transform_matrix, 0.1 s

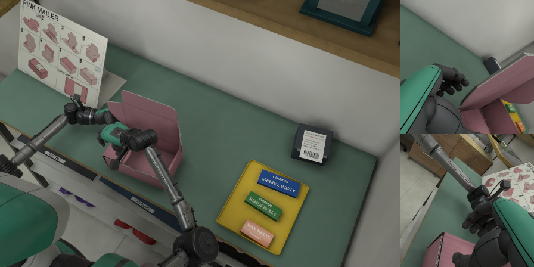R 475 92 121, 4 24 -97, 18 95 24, 40, tips 15 20 125, 21 75 125, 4 75 125, -13 75 122, -27 76 110. L 594 95 76, -32 -95 -5, -94 32 9, 80, tips 15 1 124, 21 -94 126, 4 -94 125, -12 -95 121, -27 -94 107. Base. Camera 2 -426 1208, 50 21 -84, 40 -91 1
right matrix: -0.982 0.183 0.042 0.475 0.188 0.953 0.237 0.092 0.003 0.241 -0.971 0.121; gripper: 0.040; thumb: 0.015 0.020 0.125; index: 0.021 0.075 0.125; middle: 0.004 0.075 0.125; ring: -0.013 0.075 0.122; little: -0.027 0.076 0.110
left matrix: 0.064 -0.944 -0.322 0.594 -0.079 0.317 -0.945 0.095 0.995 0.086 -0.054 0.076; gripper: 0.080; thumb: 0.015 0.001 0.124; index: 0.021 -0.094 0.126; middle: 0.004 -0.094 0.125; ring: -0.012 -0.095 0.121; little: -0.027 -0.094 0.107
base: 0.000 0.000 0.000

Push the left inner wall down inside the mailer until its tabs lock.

right matrix: -0.998 0.065 0.026 0.477 0.070 0.963 0.260 0.106 -0.008 0.261 -0.965 0.114; thumb: 0.015 0.020 0.124; index: 0.021 0.074 0.125; ring: -0.012 0.074 0.121; little: -0.028 0.076 0.110
left matrix: 0.054 -0.945 -0.322 0.595 -0.078 0.317 -0.945 0.097 0.996 0.076 -0.056 0.071; gripper: 0.065; thumb: 0.004 -0.008 0.123; index: 0.021 -0.094 0.125; little: -0.027 -0.095 0.107
